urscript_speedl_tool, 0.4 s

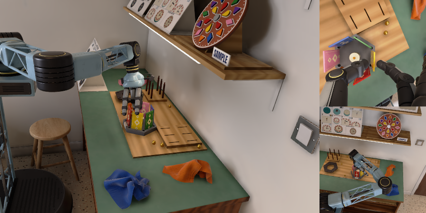R -40 592 1159, 24 96 -18, -22 -13 -97, 18, tips 0 -22 176, 30 120 161, 0 19 178, -30 120 161. Base. Camera 748, 5 45 89, 99 -12 0

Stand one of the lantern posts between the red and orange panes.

speedl(in_tool([-0.017, -0.200, -0.067, 0.17, 0.11, -0.51]), a=5)
rq_move(216)
set_thumb([0.000, -0.003, -0.001])
set_index([0.000, 0.004, -0.005])
set_middle([0.000, 0.004, 0.000])
set_ring([0.000, 0.003, -0.002])
set_base([0.000, 0.000, 0.000])
